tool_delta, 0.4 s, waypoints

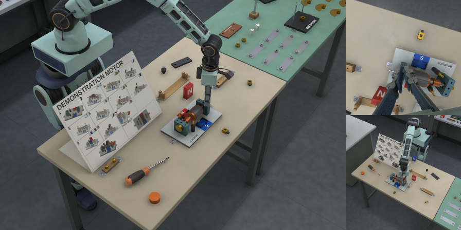R 145 1212 1301, 0 100 1, -13 1 -99, 8. Base. Camera 1301, 0 71 71, 100 0 0

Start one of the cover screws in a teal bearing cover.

R501502499499500607492 B500500500
